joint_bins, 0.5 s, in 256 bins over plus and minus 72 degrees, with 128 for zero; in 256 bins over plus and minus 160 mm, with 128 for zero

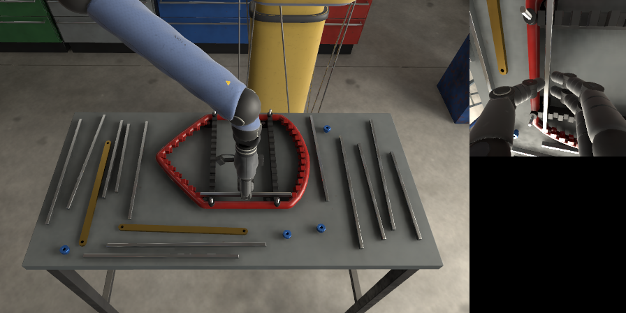R joints 88 36 -124 108 -52 -20 -22, 685 -190 899, 14 2 -99, -99 1 -14, 9, tips 0 -16 176, 15 15 178, -15 16 178. Torso joints 928. Base. Camera 1266 -232 1881, -59 1 -81, -1 100 1

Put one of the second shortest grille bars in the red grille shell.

131 128 131 132 122 129 136 19 128 127 129 128 129 128 128 129 128 128 128 128 128
